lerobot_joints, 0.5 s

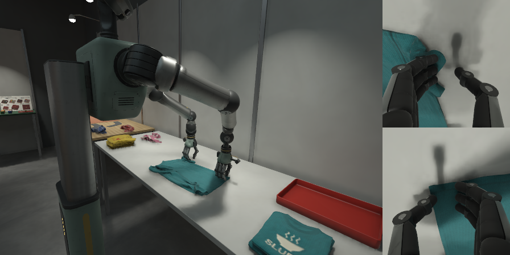R joints 71 20 -105 58 -62 -3 -54, 592 -185 27, -1 1 -100, -100 -6 1, 32, tips 0 -26 145, 23 24 146, 0 24 146, -23 24 146. L joints 75 8 -123 43 -54 13 -56, 632 153 24, 1 -1 -100, 99 -17 1, 30, tips 0 25 145, 23 -23 146, 0 -23 146, -23 -23 147. Torso joints 878. Base. Camera -220 -789 533, 65 72 -22, 74 -67 1
{"right_j1.pos": 70.8, "right_j2.pos": 20.4, "right_j3.pos": -105.5, "right_j4.pos": 57.7, "right_j5.pos": -61.5, "right_j6.pos": -3.4, "right_j7.pos": -54.4, "right_grip.pos": 26, "right_thumb_x.pos": 0.0, "right_thumb_y.pos": -26.0, "right_thumb_z.pos": 144.5, "right_index_x.pos": 23.0, "right_index_y.pos": 24.0, "right_index_z.pos": 146.2, "right_middle_x.pos": 0.0, "right_middle_y.pos": 24.1, "right_middle_z.pos": 146.3, "right_ring_x.pos": -23.0, "right_ring_y.pos": 23.6, "right_ring_z.pos": 146.5, "left_j1.pos": 74.9, "left_j2.pos": 7.6, "left_j3.pos": -122.5, "left_j4.pos": 43.0, "left_j5.pos": -53.7, "left_j6.pos": 13.0, "left_j7.pos": -55.5, "left_grip.pos": 24, "left_thumb_x.pos": 0.0, "left_thumb_y.pos": 24.6, "left_thumb_z.pos": 145.1, "left_index_x.pos": 23.0, "left_index_y.pos": -23.1, "left_index_z.pos": 146.4, "left_middle_x.pos": 0.0, "left_middle_y.pos": -23.1, "left_middle_z.pos": 146.3, "left_ring_x.pos": -23.0, "left_ring_y.pos": -22.7, "left_ring_z.pos": 146.6, "t1.pos": 878.4, "forward.pos": 0.0, "left.pos": 0.0, "turn_left.pos": 0.0}

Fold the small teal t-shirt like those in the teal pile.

{"right_j1.pos": 70.5, "right_j2.pos": 20.1, "right_j3.pos": -105.5, "right_j4.pos": 57.0, "right_j5.pos": -61.4, "right_j6.pos": -3.1, "right_j7.pos": -54.5, "right_grip.pos": 25, "right_thumb_x.pos": 0.0, "right_thumb_y.pos": -26.1, "right_thumb_z.pos": 144.4, "right_index_x.pos": 23.0, "right_index_y.pos": 24.4, "right_index_z.pos": 146.4, "right_middle_x.pos": 0.0, "right_middle_y.pos": 24.3, "right_middle_z.pos": 146.3, "right_ring_x.pos": -23.0, "right_ring_y.pos": 23.6, "right_ring_z.pos": 146.5, "left_j1.pos": 74.8, "left_j2.pos": 7.8, "left_j3.pos": -122.5, "left_j4.pos": 43.6, "left_j5.pos": -54.0, "left_j6.pos": 12.8, "left_j7.pos": -55.4, "left_grip.pos": 24, "left_thumb_x.pos": 0.0, "left_thumb_y.pos": 24.7, "left_thumb_z.pos": 145.4, "left_index_x.pos": 23.0, "left_index_y.pos": -23.2, "left_index_z.pos": 146.3, "left_middle_x.pos": 0.0, "left_middle_y.pos": -23.4, "left_middle_z.pos": 146.3, "left_ring_x.pos": -23.0, "left_ring_y.pos": -22.7, "left_ring_z.pos": 146.7, "t1.pos": 878.4, "forward.pos": 0.0, "left.pos": 0.1, "turn_left.pos": 0.0}
